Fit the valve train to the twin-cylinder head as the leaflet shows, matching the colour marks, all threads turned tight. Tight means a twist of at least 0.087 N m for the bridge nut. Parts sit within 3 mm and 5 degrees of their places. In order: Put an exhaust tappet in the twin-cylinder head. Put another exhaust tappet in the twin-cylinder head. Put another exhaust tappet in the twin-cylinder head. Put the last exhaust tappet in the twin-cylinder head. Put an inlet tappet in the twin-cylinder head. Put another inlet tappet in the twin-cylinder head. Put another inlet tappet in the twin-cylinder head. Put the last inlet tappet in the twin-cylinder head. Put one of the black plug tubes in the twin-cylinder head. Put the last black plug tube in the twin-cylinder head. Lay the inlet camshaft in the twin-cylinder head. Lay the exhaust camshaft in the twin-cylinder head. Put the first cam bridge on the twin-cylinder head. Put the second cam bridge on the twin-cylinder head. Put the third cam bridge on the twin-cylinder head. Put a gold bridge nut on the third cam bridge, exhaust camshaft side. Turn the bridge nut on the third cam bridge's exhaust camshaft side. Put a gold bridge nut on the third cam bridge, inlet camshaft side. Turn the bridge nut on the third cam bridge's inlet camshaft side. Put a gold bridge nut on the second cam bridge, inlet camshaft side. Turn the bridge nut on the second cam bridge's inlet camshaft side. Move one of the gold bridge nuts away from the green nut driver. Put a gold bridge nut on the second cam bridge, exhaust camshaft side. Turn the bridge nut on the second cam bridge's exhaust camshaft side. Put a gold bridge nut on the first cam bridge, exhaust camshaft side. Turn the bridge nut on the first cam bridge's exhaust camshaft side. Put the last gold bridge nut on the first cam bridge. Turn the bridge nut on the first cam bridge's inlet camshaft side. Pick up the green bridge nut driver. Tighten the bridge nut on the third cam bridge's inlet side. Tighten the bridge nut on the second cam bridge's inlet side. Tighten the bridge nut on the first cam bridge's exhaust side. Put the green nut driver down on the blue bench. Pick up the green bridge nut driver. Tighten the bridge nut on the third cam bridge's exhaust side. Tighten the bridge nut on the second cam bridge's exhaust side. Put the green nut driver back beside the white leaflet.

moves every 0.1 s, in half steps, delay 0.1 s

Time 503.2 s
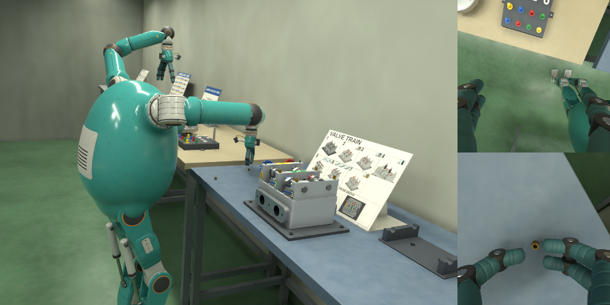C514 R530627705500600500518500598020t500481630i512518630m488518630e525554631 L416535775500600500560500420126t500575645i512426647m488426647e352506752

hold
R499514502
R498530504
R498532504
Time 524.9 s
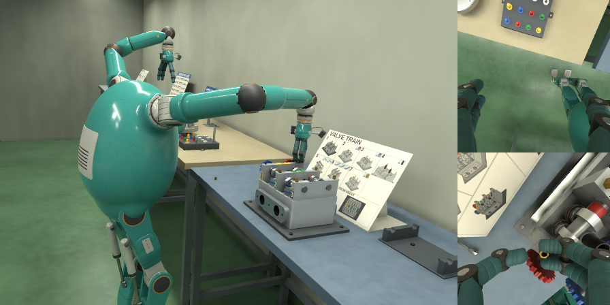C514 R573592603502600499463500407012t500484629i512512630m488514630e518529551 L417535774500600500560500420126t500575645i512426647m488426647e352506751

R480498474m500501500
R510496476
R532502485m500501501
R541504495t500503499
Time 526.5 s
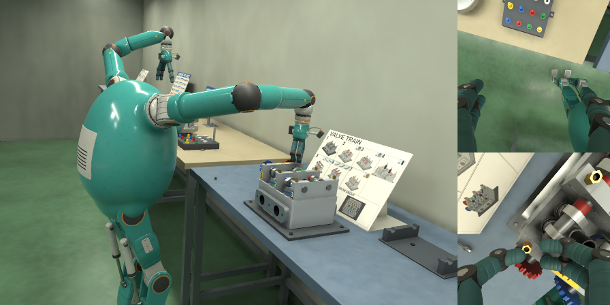C514 R571591599501600500463500407017t500481631i512515630m488514631e515529548 L415535775501600500560499420126t500575645i512426647m488426647e351506751

R530502512t500503498
R513498527
R493498532
R481500531m500497499e500492504
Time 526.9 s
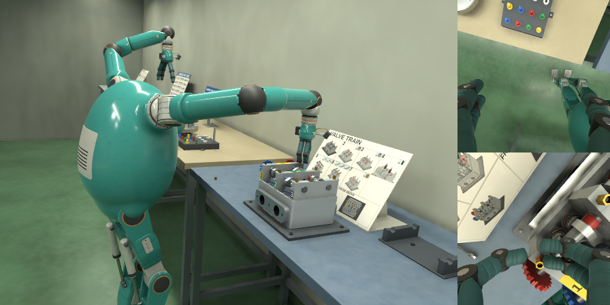C514 R576592601500600499462499407016t500484629i512515631m488519632e519531552 L416535774500600500560500420126t500575645i512426647m488426647e352506751

R472502521m500493498
R469500502m500492497
R469500485
R469500476m500499500
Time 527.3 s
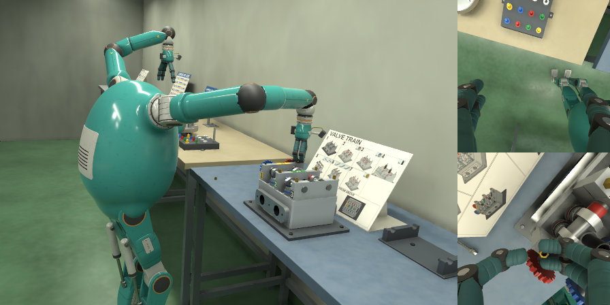C514 R573592603502600499463500407012t500484629i512512630m488514630e518529551 L418535775500600500560500420126t500575645i512426647m488426647e352506752

R481498473m500501501
R508496475
R532502485
R541504495m500501500
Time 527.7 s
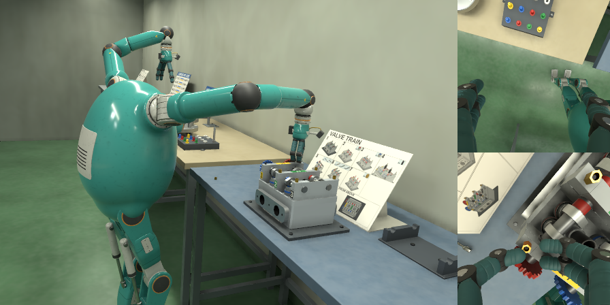C514 R571591599501600500463500407016t500481631i512515630m488514631e515529548 L415535775501600500560499420126t500575645i512426647m488426647e351506751

R528504512t500503499
R513498527
R495496533
R481498531
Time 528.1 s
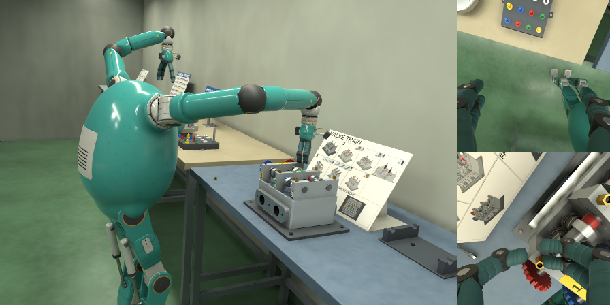C514 R576592601500600499462499407016t500484629i512515631m488519632e519530552 L416535774500600500560500420126t500575645i512426647m488426647e352506751

R470502520m500493497
R471502503m500492497
R469502487m500497499
R470500479
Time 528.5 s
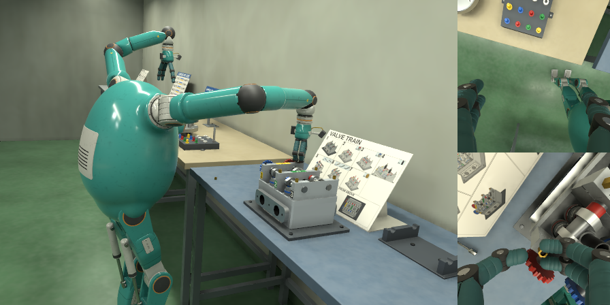C514 R573592603501600499462500407013t500484629i512514630m488514630e518530551 L417535774500600500560500420126t500575645i512426647m488426647e352506751

R484498476m500501500
R515498474
R534502486
R544502493
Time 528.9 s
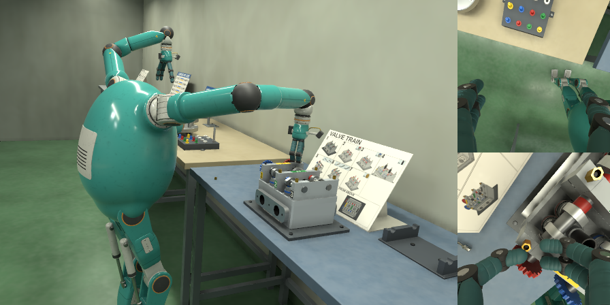C514 R570591599500600500464500407015t500483630i512515631m488515630e515529548 L415535775501600500560499420126t500575645i512426647m488426647e351506751

R536504507
R515502526
R494498534
R479498530
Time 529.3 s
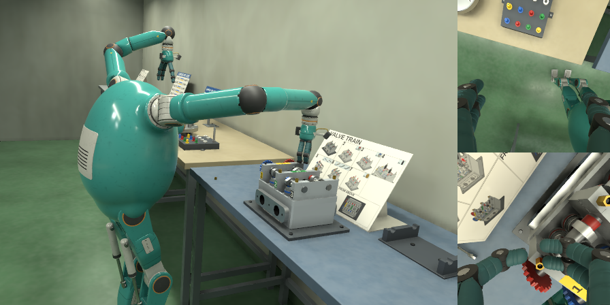C514 R577592601500600499462499407016t500484629i512515631m488519632e519531552 L417535774500600500560500420126t500575645i512426647m488426647e352506752

R470500520m500493498
R474500506m500492498
R476502505m500496499
R477500508m500499500
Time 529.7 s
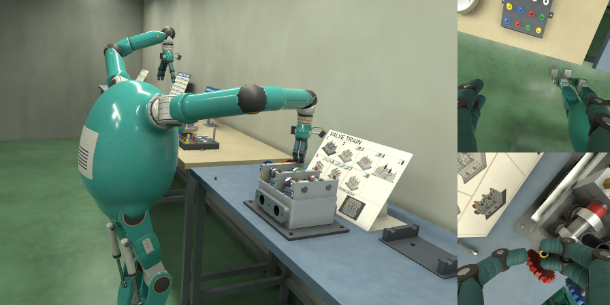C514 R573592603501600499462500407013t500484629i512514630m488514630e518530551 L417535774500600500560500420126t500575645i512426647m488426647e352506751

Rm500501500
hold
R478498506t500499500
R473498493i500502501
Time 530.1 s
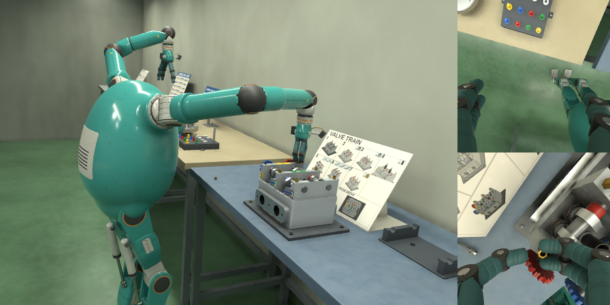C514 R573592603501600499463500407013t500485629i512514630m488514630e518530550 L417535774500600500560500420126t500575645i512426647m488426647e352506751

R471498481
R482498475i500505502
R511496474i500502501
R530502486e508496512
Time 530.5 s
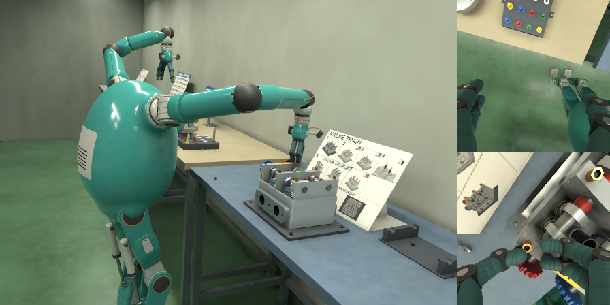C514 R570591599500600500463500407016t500482630i512515631m488515630e515529547 L415535775501600500560499420126t500575645i512426647m488426647e352506751

R541504495t500503499i500499500
R532504511
R513500525
R493496532
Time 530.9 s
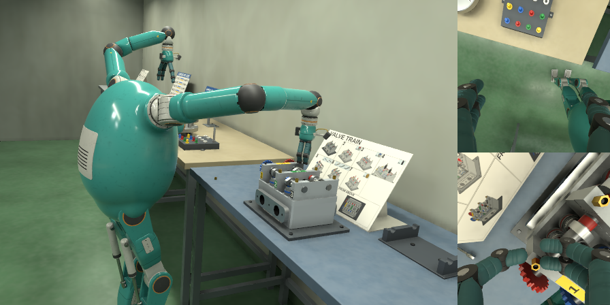C514 R577592600500600499462499407014t500484629i512515631m488515631e518530551 L417535774500600500560500420126t500575645i512426647m488426647e352506751

R481498531
R472500521m500494498
R471500503t500499500m500493497
R469502487m500495498
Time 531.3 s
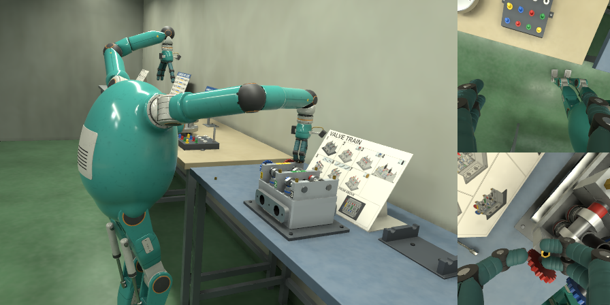C514 R573592603501600499462500407014t500484629i512515631m488516631e519529552 L417535775500600500560500420126t500575645i512426647m488426647e352506751

R467500482i500501500m500499500
Ri500504501m500501501
R488496497
hold
